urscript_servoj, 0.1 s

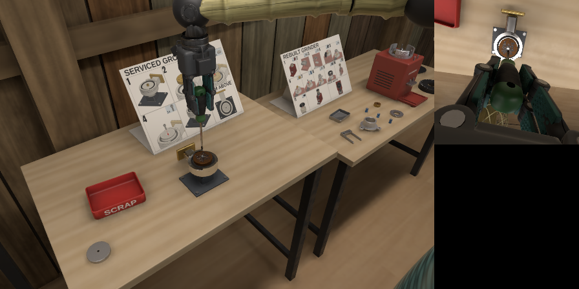R joints 113 12 74 81 -63 -85 56, 772 120 279, -6 0 -100, 14 -99 -1, 30. Torso joints 654. Camera 78 317 704, 74 -26 -62, -34 -94 -2
servoj([1.9770, 0.2124, 1.2961, 1.4142, -1.0970, -1.4918, 0.9759])
rq_move(186)
set_torso([0.654])

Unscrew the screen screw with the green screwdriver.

servoj([2.0169, 0.2100, 1.2430, 1.4225, -1.0434, -1.4343, 1.4000])
rq_move(207)
